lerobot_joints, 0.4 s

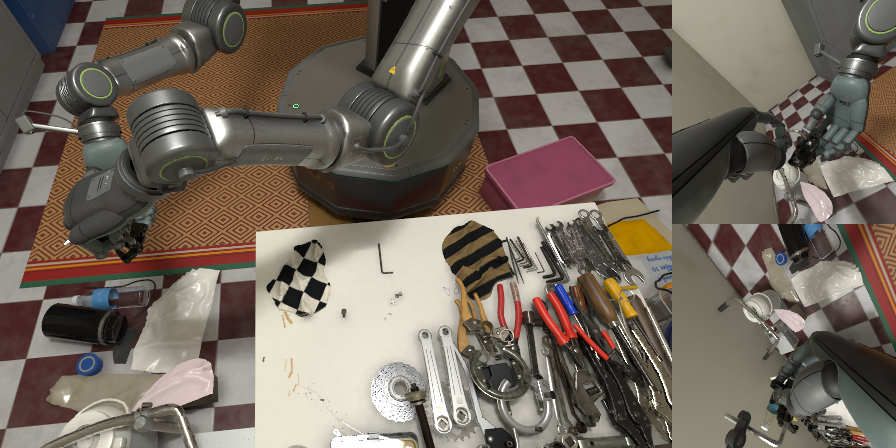R joints 34 -3 75 38 -69 124, 777 22 246, 47 88 0, 11 -5 -99, 2, tips 17 45 147, 25 65 149, 5 63 149, -14 61 144, -33 62 130. L joints 45 5 82 31 -87 -25, 763 88 303, 6 -6 -100, -70 70 -8, 0, tips 39 -93 112, 34 -132 143, 6 -48 76, -12 -45 70, -26 -45 65. Torso joints 392. Camera 807 519 830, -40 -34 -85, -64 77 -1
{"right_j1.pos": 33.6, "right_j2.pos": -3.4, "right_j3.pos": 75.3, "right_j4.pos": 37.6, "right_j5.pos": -68.7, "right_j6.pos": 124.1, "right_grip.pos": 1, "right_thumb_x.pos": 17.3, "right_thumb_y.pos": 44.7, "right_thumb_z.pos": 147.3, "right_index_x.pos": 24.6, "right_index_y.pos": 64.8, "right_index_z.pos": 149.2, "right_middle_x.pos": 5.2, "right_middle_y.pos": 63.3, "right_middle_z.pos": 148.9, "right_ring_x.pos": -14.2, "right_ring_y.pos": 61.4, "right_ring_z.pos": 144.3, "right_little_x.pos": -32.8, "right_little_y.pos": 61.7, "right_little_z.pos": 130.0, "left_j1.pos": 44.7, "left_j2.pos": 5.3, "left_j3.pos": 82.1, "left_j4.pos": 30.7, "left_j5.pos": -86.9, "left_j6.pos": -24.7, "left_grip.pos": 0, "left_thumb_x.pos": 39.3, "left_thumb_y.pos": -92.8, "left_thumb_z.pos": 112.4, "left_index_x.pos": 34.2, "left_index_y.pos": -131.8, "left_index_z.pos": 143.4, "left_middle_x.pos": 6.3, "left_middle_y.pos": -48.2, "left_middle_z.pos": 76.1, "left_ring_x.pos": -11.7, "left_ring_y.pos": -44.8, "left_ring_z.pos": 70.1, "left_little_x.pos": -25.9, "left_little_y.pos": -45.0, "left_little_z.pos": 64.6, "t1.pos": 391.9}

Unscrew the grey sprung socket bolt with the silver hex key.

{"right_j1.pos": 33.6, "right_j2.pos": -3.4, "right_j3.pos": 75.4, "right_j4.pos": 37.8, "right_j5.pos": -68.7, "right_j6.pos": 124.1, "right_grip.pos": 0, "right_thumb_x.pos": 19.7, "right_thumb_y.pos": 80.6, "right_thumb_z.pos": 130.2, "right_index_x.pos": 23.4, "right_index_y.pos": 41.3, "right_index_z.pos": 138.2, "right_middle_x.pos": 5.4, "right_middle_y.pos": 52.3, "right_middle_z.pos": 143.5, "right_ring_x.pos": -13.7, "right_ring_y.pos": 57.6, "right_ring_z.pos": 142.7, "right_little_x.pos": -32.8, "right_little_y.pos": 61.6, "right_little_z.pos": 130.0, "left_j1.pos": 40.9, "left_j2.pos": 11.3, "left_j3.pos": 87.4, "left_j4.pos": 36.5, "left_j5.pos": -88.5, "left_j6.pos": -24.8, "left_grip.pos": 0, "left_thumb_x.pos": 39.5, "left_thumb_y.pos": -92.8, "left_thumb_z.pos": 112.1, "left_index_x.pos": 34.5, "left_index_y.pos": -131.4, "left_index_z.pos": 144.1, "left_middle_x.pos": 6.3, "left_middle_y.pos": -48.2, "left_middle_z.pos": 76.0, "left_ring_x.pos": -11.7, "left_ring_y.pos": -44.9, "left_ring_z.pos": 70.1, "left_little_x.pos": -25.8, "left_little_y.pos": -44.8, "left_little_z.pos": 65.1, "t1.pos": 392.0}
